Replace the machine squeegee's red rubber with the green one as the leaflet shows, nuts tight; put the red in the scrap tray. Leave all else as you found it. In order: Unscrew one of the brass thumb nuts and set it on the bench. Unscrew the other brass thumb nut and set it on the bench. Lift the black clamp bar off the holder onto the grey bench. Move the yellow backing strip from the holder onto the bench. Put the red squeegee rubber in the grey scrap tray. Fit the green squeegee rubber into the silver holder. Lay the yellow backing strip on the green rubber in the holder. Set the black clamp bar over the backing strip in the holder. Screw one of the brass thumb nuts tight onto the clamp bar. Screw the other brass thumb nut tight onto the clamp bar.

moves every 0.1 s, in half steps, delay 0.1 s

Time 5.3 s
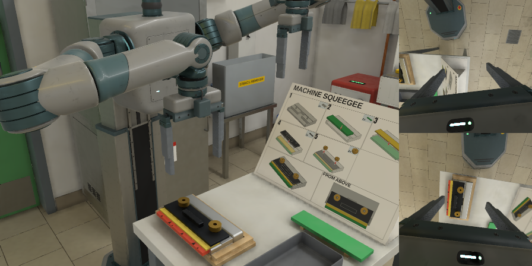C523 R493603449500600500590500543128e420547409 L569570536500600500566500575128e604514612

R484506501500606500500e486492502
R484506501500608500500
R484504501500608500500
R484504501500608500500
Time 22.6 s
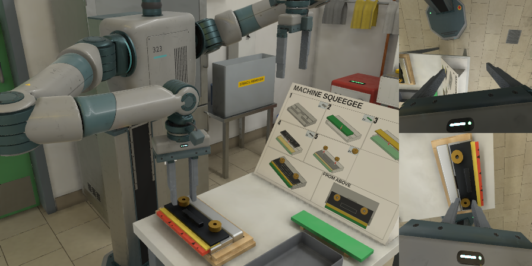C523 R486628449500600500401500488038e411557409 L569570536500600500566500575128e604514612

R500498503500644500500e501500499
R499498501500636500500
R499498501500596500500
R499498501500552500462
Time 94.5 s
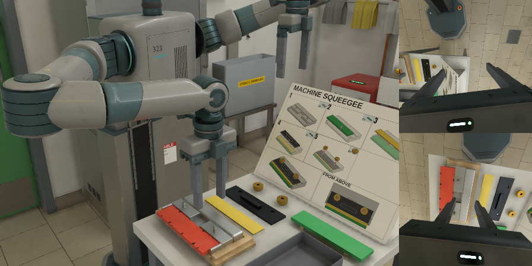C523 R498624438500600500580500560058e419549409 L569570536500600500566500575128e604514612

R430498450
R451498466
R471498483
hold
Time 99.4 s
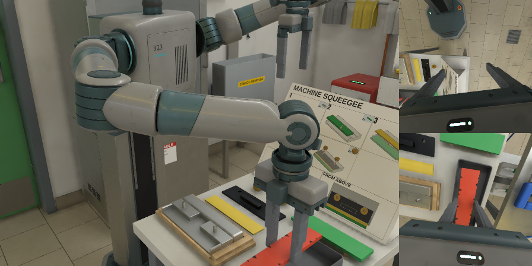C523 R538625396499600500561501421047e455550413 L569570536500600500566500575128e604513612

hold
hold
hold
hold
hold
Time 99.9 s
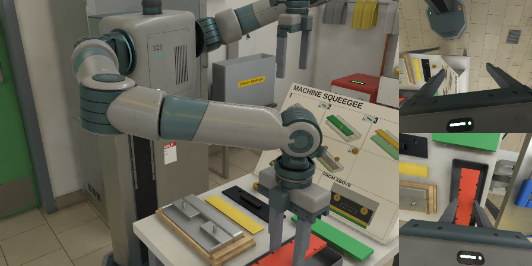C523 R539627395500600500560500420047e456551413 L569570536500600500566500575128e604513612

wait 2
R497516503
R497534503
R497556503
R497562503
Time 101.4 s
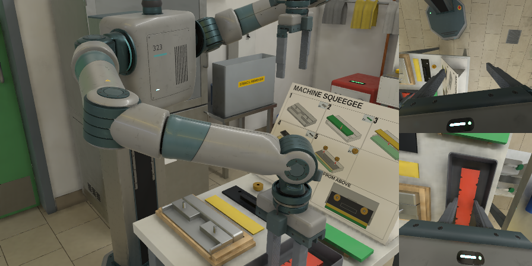C523 R538640395500600500560500420049e456557414 L569570536500600500566500575128e604513612

hold
hold
R499488501
R499472501
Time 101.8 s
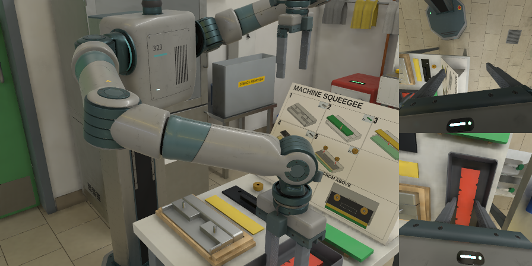C523 R538639395500600500560500420056e456557414 L569570536500600500566500575128e604513612

R500446503500498500500
R501420504500496500500
R511414515500482500504
R526430528500462500500
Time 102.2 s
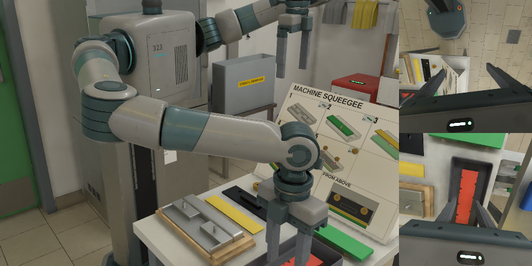C523 R539628396500600500564500423060e456552413 L569570536500600500566500575128e604513612

R543456547500438500500
R558478561500418500500
R569492570500406500500
R572496573500400500500
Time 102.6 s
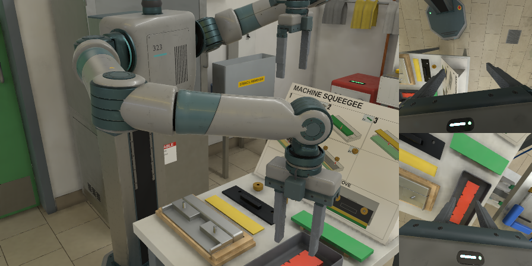C523 R548624404500600500588500453060e463550416 L569570536500600500566500575128e604513612

R571498576500400500500
R571498576500398500500
R570498574500400500500
R572498573500400500500
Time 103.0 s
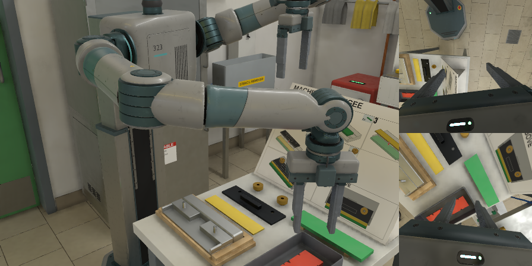C523 R560624416500600500600500509060e475551421 L569570536500600500566500575128e604513612

R565506568500408500500
R555518558499422499500
R538530541499444499500
R522534524500466497500
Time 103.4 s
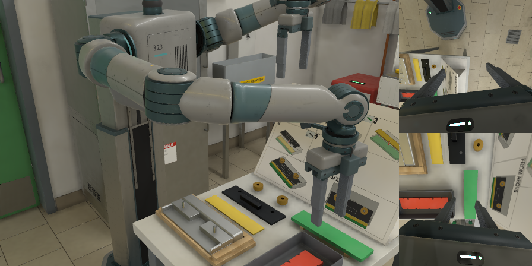C523 R570627426500600500585501553060e485552428 L569570536500600500566500575128e604513612

R507530510
R501518504
R499508501500498500500
hold
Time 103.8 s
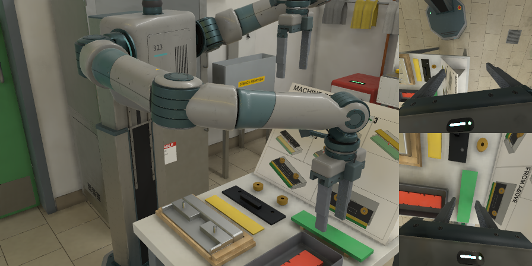C523 R571631427500600500581500559060e486555428 L569570536500600500566500575128e604513612

hold
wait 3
R496496498
hold
R494496500
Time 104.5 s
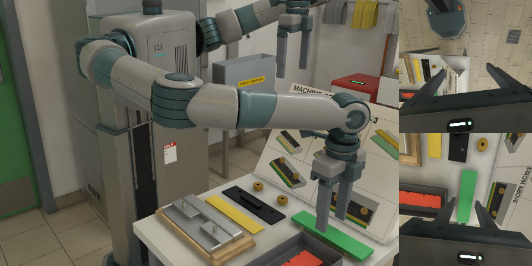C523 R571631427500600500580500559060e486555429 L569570536500600500566500575128e604513612

hold
hold
R497498500
hold
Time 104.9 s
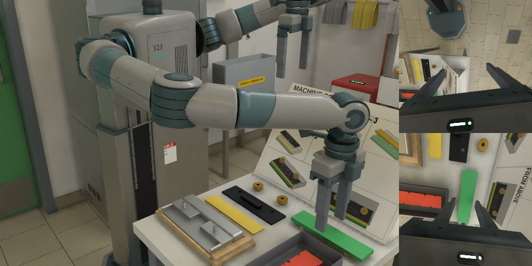C523 R571630427500600500580500559060e486555428 L569570536500600500566500575128e604513612

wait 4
R499510501
R500522503
R501534504500498500500
R500536503
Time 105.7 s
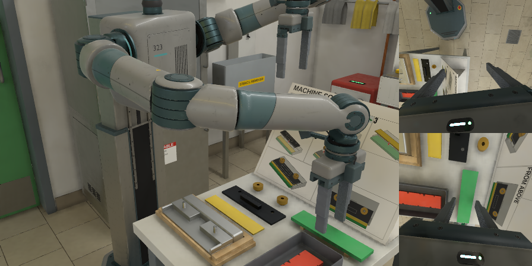C523 R571633427500600500580500559060e486556429 L569570536500600500566500575128e604513612

R499532501
R499524501
R499514501
hold
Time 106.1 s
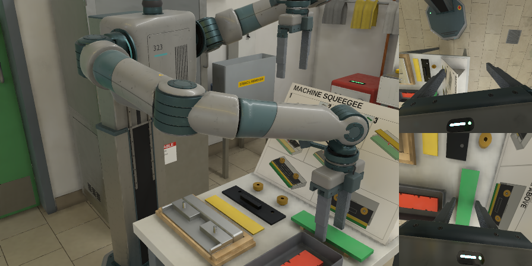C523 R571638428500600500580500560060e487559430 L569570536500600500566500575128e604513612

hold
hold
R497498500500500500460
R497498500500500500460
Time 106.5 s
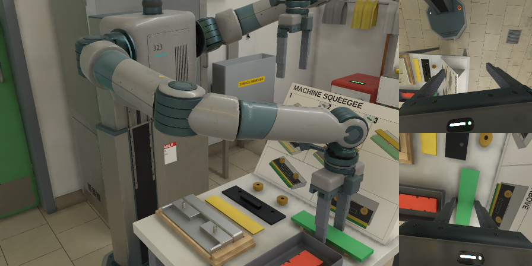C523 R572639428500600500580500560047e487559430 L569570536500600500566500575128e604513612

R497498500500500500460
R497498500500500500490
R497496500500500500490
R497498500500500500490
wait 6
R497480503
R494460503
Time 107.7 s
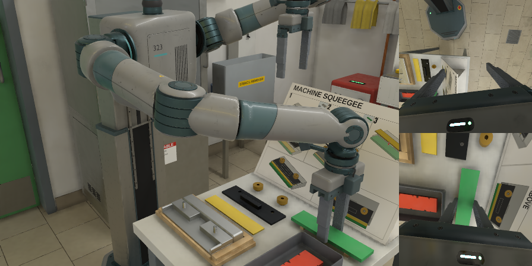C523 R572639427500600500580500560047e487559430 L569570536500600500566500575128e604513612

R480430502e482456486
R456414502
R419424503
R389446506
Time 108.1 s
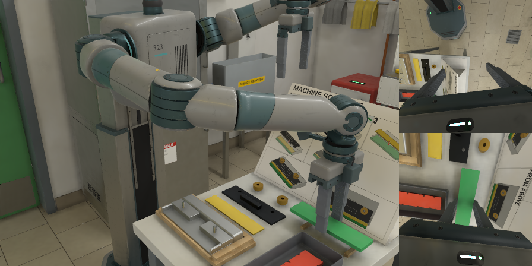C523 R568628428500600499580500560047e481551425 L569570536500600500566500575128e604513612

R368474504
R358488504
R357496506
R355498507
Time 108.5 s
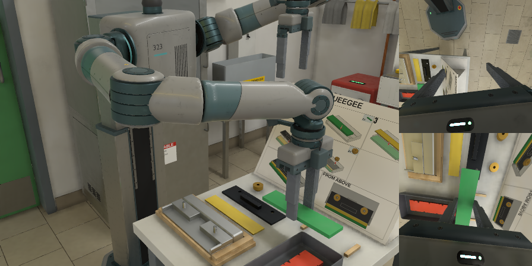C523 R547624428500600499580500560047e460549415 L569570536500600500566500575128e604513612

R355498507
R355498507
R355498507
R355500507e368498485
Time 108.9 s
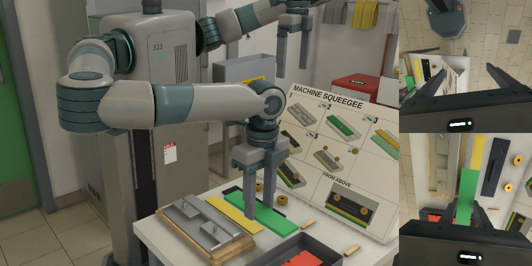C523 R524623429500600499580500560047e438549410 L569570536500600500566500575128e604513612

R355500507e366494492
R358500507
R369502508
R388506507
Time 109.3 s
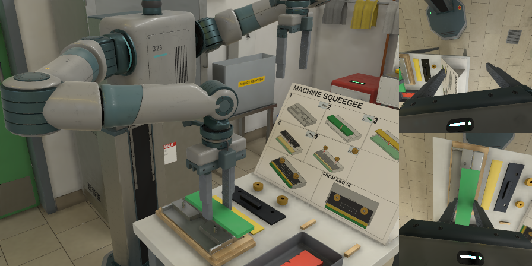C523 R501624430501600500580500560047e416549409 L569570536500600500566500575128e604514612

R419522506
R452538503
R479540503
R493532501
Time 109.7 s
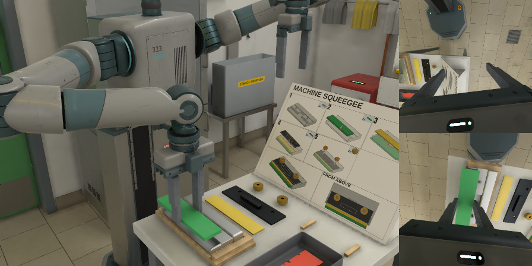C523 R488628431500600500580500560047e406551410 L568570536500600500566500575128e604514612

hold
R499506501
hold
hold
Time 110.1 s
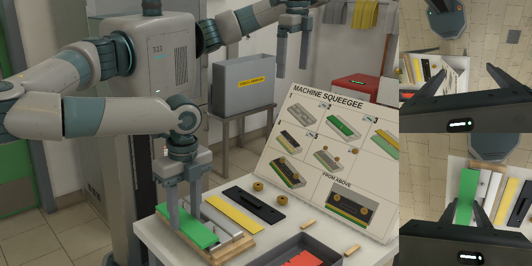C523 R488631430500600500580500560047e406552410 L569570535500600500566500575128e604514612

hold
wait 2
R501498504
hold
hold
